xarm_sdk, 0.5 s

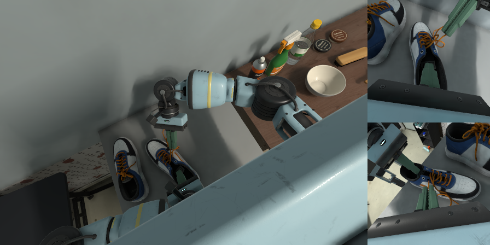R 482 -28 122, -58 44 -68, 73 65 -21, 3. L 385 13 93, 68 -11 -73, -14 -99 2, 0. Base. Camera 307 -37 744, 33 -11 -94, -59 -80 -11
right.set_servo_cartesian([481.7, -28.4, 122.3, -163.2, -44.4, 119.5])
right.set_gripper_position(23)
left.set_servo_cartesian([385.5, 13.4, 93.1, 178.2, -43.2, -6.6])
left.set_gripper_position(0)
base.move(0.0, 0.0, 0.0)

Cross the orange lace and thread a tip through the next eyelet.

right.set_servo_cartesian([477.8, -26.8, 123.4, -163.2, -44.4, 119.5])
right.set_gripper_position(46)
left.set_gripper_position(3)
